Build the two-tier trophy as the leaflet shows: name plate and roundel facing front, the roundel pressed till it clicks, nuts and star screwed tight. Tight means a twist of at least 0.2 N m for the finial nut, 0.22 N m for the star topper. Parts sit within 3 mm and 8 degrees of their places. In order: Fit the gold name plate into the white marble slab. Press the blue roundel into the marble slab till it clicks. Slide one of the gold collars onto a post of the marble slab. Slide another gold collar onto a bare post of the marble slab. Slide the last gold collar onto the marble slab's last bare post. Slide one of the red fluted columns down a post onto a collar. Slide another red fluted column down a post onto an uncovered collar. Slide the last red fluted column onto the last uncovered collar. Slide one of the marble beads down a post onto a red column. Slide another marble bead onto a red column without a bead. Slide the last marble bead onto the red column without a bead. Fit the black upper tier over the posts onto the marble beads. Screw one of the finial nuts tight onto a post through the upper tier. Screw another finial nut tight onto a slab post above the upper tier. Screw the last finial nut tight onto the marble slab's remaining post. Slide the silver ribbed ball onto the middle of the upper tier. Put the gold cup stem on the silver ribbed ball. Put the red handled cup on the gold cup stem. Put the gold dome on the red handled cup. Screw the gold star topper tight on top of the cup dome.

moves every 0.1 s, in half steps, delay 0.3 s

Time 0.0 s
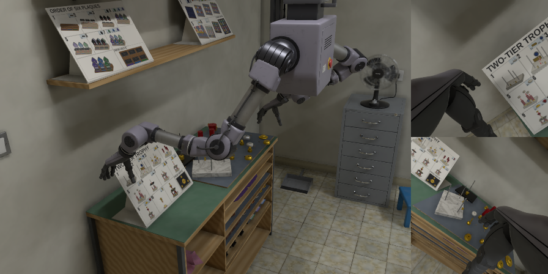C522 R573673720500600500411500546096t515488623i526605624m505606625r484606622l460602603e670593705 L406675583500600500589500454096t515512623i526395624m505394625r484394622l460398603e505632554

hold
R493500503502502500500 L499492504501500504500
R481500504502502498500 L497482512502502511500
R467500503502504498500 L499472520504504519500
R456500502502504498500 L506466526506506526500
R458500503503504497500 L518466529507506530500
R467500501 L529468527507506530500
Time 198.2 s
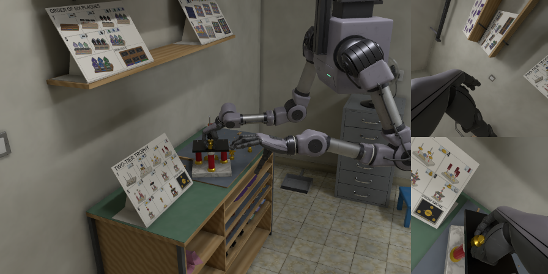C522 R494695699500600499415501552019t515529624i522564625m505564624r489540564l473538557e596642675 L525633531425565493565573482096t515512623i526395624m505394625r484394622l460398603e655636534

R498500502500614500500t504531487i499484494m500488494r500500497l500501498
R497500503500618500500t505528489i499486495m500489495l500501498
R499500504502618500500t505526491i499487496m500490496r500501497l500501498
R499500504502618498500t503519494i499490497m500493497r500501498
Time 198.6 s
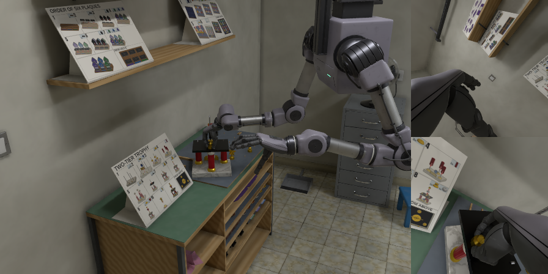C522 R494695699500600499443501582019t514530624i522563625m505563624r489540560l473538554e588641667 L525633531425565493565573482096t515512623i526395624m505394625r484394622l460398603e655636534

R499500504500620498500t501507498i500497499m500498499r500500501l500500501
R499500504500604498500t499500500i500501500m500501500
R500500502500526498500
R500500500500440498500t501500500i500501500
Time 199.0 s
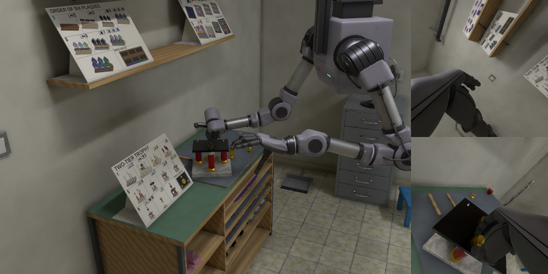C522 R494695699498600499512501599019t514529624i522563625m505563624r488541557l473539552e572634663 L525633531425565493565574482096t515512623i526395624m505394625r484394622l460398603e655636534

R507504497500394498500t501500500i500502500m500499500
R505502497500384500500t500499500i500502500m500501500
R500500500500380500500t500499499
R500500500500382500500t501501500i500499500m500499500r500499507l500499506
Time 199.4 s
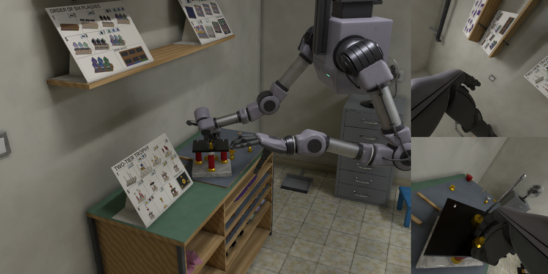C522 R494695700499600499533501594023t514527624i522564625m505565625r488541559l473539553e565630663 L524633531425565493565574482096t515512623i526395624m505394625r484394622l460398603e655636534

R502500500500380502500t501500500i500496500m500496500
R502498498500396502500t501500500l500499505
R500500500500474502500t500506499i500498500m500499500
R498500500500558502500t502521494i499491497m500493497r500501498l500500498
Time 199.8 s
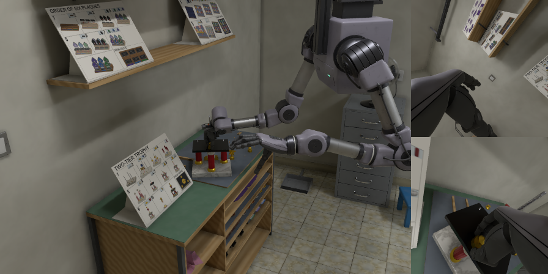C522 R494695699501600499453501588025t514526624i522566625m505566625r489540560l473539555e586641666 L524633531425565493565573482096t515512623i526395624m505394625r484394622l460398603e655636534

R497500497500606502500t503534487i499484494m500487494r500500497
R498500502500618500500t506535485i499483493m500485492
R497500503500618500500t506534486i499482493m500484493r500500497l500500498
R497498503500620500500t505525491i499487496m500488495
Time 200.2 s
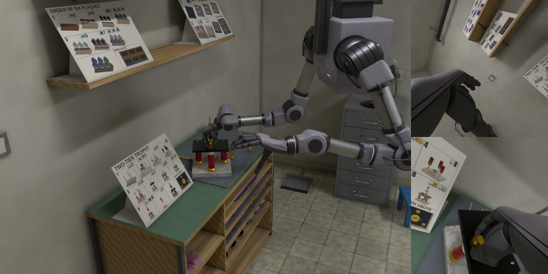C522 R494695699500600499434501575021t514528624i522564625m505563625r489540566l473538559e592642670 L525633531425565493565573482096t515512623i526395624m505394625r484394622l460398603e655636534

R497498503500620498500t502509498i500496499m500496499r500501500l500500499
R500498502500602498500t501500500i500501500m500501500r500500502l500500501
R498498502500526498500t501500500i500501500
R498500502500440498500t501500500i500501500m500501500
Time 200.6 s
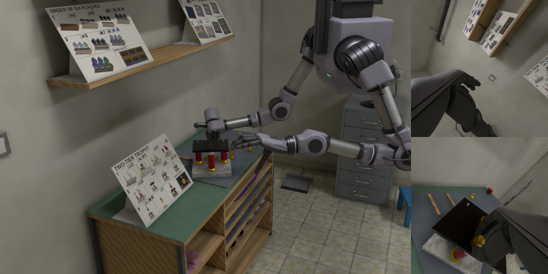C522 R494695699498600499513502599019t512529624i522563625m505562624r489540562l473538556e572634663 L525633531425565493565574482096t515512623i526395624m505394625r484394622l460398603e655636534

R502504498500392498500t501500499i500501500
R502502498500382500500
R502500498500380500500i500501500
R502500500500380502500t502499501i500499501m500501501r500500503l500500502
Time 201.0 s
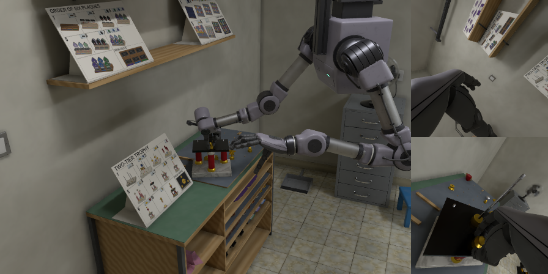C522 R494695700499600499534501594023t512527624i522564625m505565625r489540563l473538557e565630663 L524633531425565493565574482096t515512623i526395624m505394625r484394622l460398603e655636534

R500500500500380502500t502498501i500499500m500501500
R500500500500398502500t503513498i500494499m500494498r500500501l500500501
R500500500500474502500t504529490i499486495m500486494r500500497l500500498
R500500500500558502500t505538484i498481493m500482492
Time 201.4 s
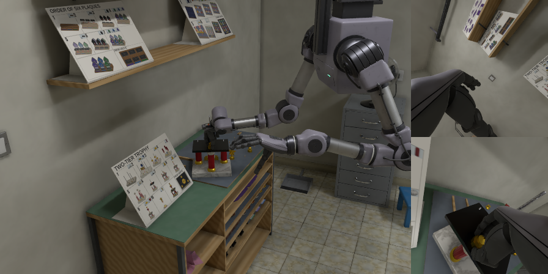C522 R494695699501600499453501588024t513526623i522565625m505565625r489540564l473538557e587641667 L525633531425565493565573482096t515512623i526395624m505394625r484394622l460398603e655636534

R496500501500606502500t503535484r500500497l500500498
R498500502500616500500t504533486m500484493r500500497l500500498
R497500503500618500500t505532487i499483494m500485494l500500498
R497500503500620500500t504523492i499488496m500489496
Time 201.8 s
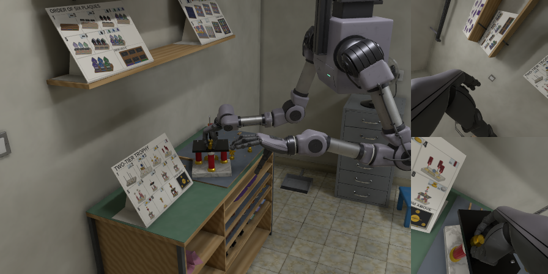C522 R494695699500600499435501576019t515529624i522563625m505563624r489540563l473538557e591642669 L525633531425565493565573482096t515512623i526395624m505394625r484394622l460398603e655636534

R499500504500620500500t502508498i500496499m500496499r500500501l500500501
R500498502500602498500t501500500i500501500m500501500r500500502
R500498502500526498500t501500500
R498500500500442498500t501500500i500501500m500501500
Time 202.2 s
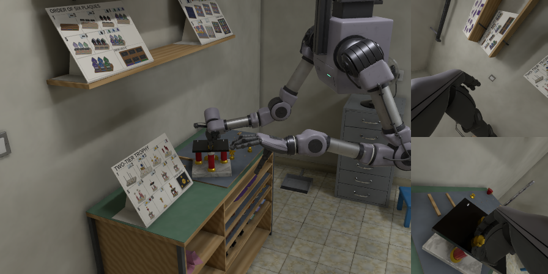C522 R494695699498600499522501597019t513529624i522563625m505562624r489540561l473538555e566631662 L525633531425565493565574482096t515512623i526395624m505394625r484394622l460398603e655636534

R505504497498394498500i500502500m500499499
R502502498498384500500t500500499m500500499
R500500500500380502500
R500500500500380502500t501500500i500499500m500502501r500500504l500500503
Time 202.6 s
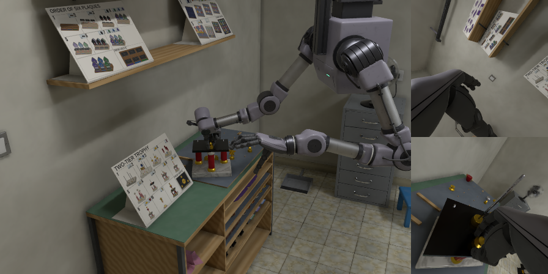C522 R494695700499600500533501594023t514527624i522564625m505565625r489540562l473538556e565630662 L524633531425565493565574482096t515512623i526395624m505394625r484394622l460398603e655636534

R502500498500382500500t501499500
R500500500500398502500t502513498i500494499m500495499r500500501l500500501
R500500500500474502500t503527491i499487496m500487495r500500497l500500498
R500500502500560502500t504537484i499482493m500483492
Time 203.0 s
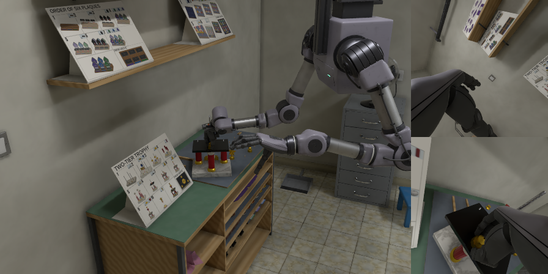C522 R494695699501600499444501583025t514526624i522565625m505566625r489540565l473538558e591642669 L525633531425565493565573482096t515512623i526395624m505394625r484394622l460398603e655636534

R496500501500606502500i499481493r500500497l500500498
R497500503500616500500i498481493m500484493r500500497l500500498
R497500503500620500500t505533485m500485493l500500498
R499500504500618500500t504525491i499487496m500489496
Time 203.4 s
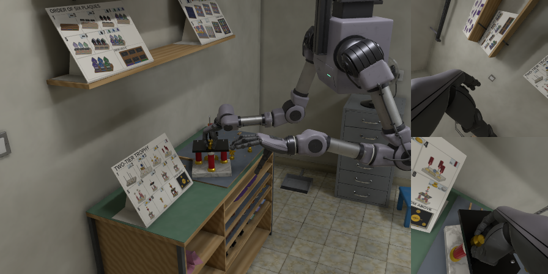C522 R494695699500600499435501576019t515530623i522564625m505563624r489540563l473538557e591642669 L525633531425565493565573482096t515512623i526395624m505394625r484394622l460398603e655636534

R499500504500618498500t502509498i500496499m500496499r500500501l500500501
R501500504500602498500t501500500i500501500m500501500
R500498502500526498500t501500500i500501500
R500500502500442498500t501500500i500501500r500500501
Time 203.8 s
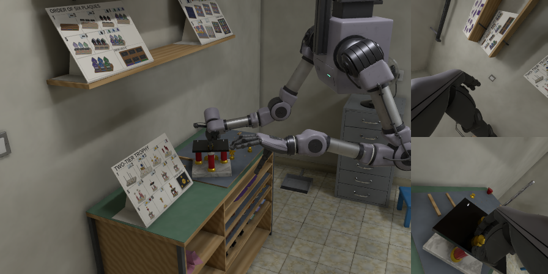C522 R494695699498600499522501597019t513530624i522563625m505564624r489540560l473538555e566630662 L525633531425565493565574482096t515512623i526395624m505394625r484394622l460398603e655636534

R504504499500394498500i500502500m500500499
R502502498500384500500t500500499i500501500
R500500500500382500500t500501499
R502500500500382502500t501500500m500502501r500500504l500500503
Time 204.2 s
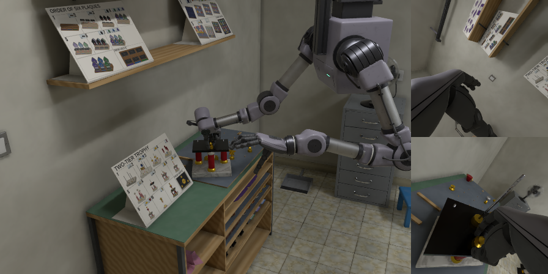C522 R494695700499600499533501595023t514527624i522564625m505566625r489540562l473538556e565630662 L524633531425565493565574482096t515512623i526395624m505394625r484394622l460398603e655636534

R502500500500380502500t501499501i500496501
R502500500500396502500t501498501m500502501
R500500502500472502500t501505499i500498499m500498499
R498502500498558502500t502521494i499492496m500491497r500500498l500500499
